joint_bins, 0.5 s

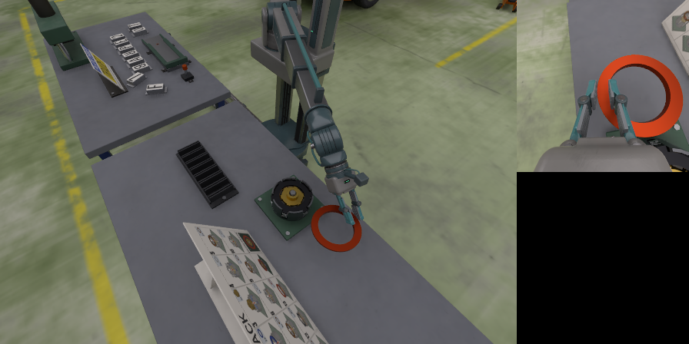R joints -60 90 179 179 23 -44 149, 481 883 108, 11 76 -64, 99 -15 -1, 18. Torso joints 599. Base. Camera 862 976 735, -33 -49 -81, -82 58 -2

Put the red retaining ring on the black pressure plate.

144 133 94 94 127 123 129 0 128 128 128 128
